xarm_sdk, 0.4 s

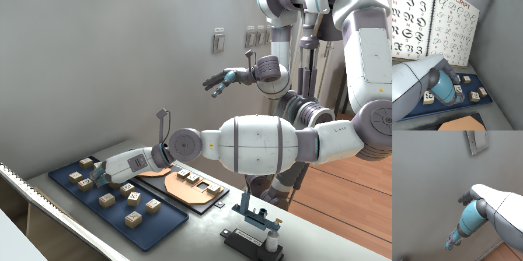R 335 -85 145, 82 -3 -58, -4 -100 0, 119, tips 21 -14 152, 30 130 154, 6 130 155. L 751 334 41, 48 -65 -59, -80 -60 0, 21, tips 21 -29 153, 23 -87 155, 8 -54 93. Base. Camera 684 1030 474, -23 -88 -41, -97 23 4
right.set_servo_cartesian([335.1, -84.7, 144.9, -179.9, -54.8, -2.2])
right.set_gripper_position(850)
right.move_thumb(21.3, -13.6, 151.9)
right.move_index(29.9, 129.6, 153.6)
right.move_middle(5.8, 130.3, 154.5)
left.set_servo_cartesian([751.3, 334.3, 40.9, 179.7, -54.0, -53.2])
left.set_gripper_position(152)
left.move_thumb(21.4, -29.0, 153.3)
left.move_index(22.6, -87.4, 154.6)
left.move_middle(8.4, -53.9, 92.9)
base.move(0.0, 0.0, 0.0)

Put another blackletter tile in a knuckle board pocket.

right.set_servo_cartesian([335.3, -84.7, 145.1, -179.9, -54.8, -2.2])
right.move_thumb(21.2, -13.5, 151.9)
right.move_index(30.0, 129.5, 153.6)
left.set_servo_cartesian([750.7, 334.2, 24.7, 179.7, -54.0, -53.1])
left.set_gripper_position(150)
left.move_thumb(21.3, -29.2, 153.2)
left.move_index(22.5, -87.2, 154.6)
left.move_middle(8.0, -54.3, 92.4)
base.move(0.1, 0.0, 0.0)
